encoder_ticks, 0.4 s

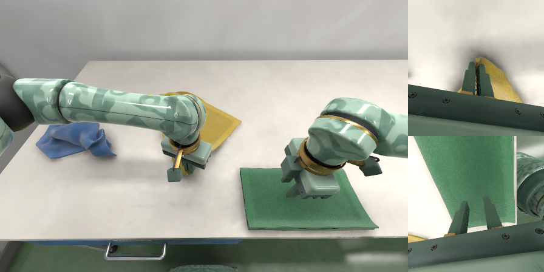R joints 84 57 -80 142 -138 116 135, 339 -204 875, -1 0 -100, -100 -1 1, 26. L joints 96 21 -99 113 110 -98 100, 409 40 834, 1 -1 -100, 40 92 0, 4. Torso joints 244. Base. Head 0 52. Camera 182 0 1271, 62 0 -79, 0 -100 0
3000,2693,1139,3662,472,3368,3582,26,3138,2289,926,3335,3301,928,3184,4,244,0,0,2048,2048,2640

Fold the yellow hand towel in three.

3000,2693,1139,3662,472,3369,3583,27,3147,2299,897,3464,3279,933,3293,0,244,0,0,2048,2046,2640
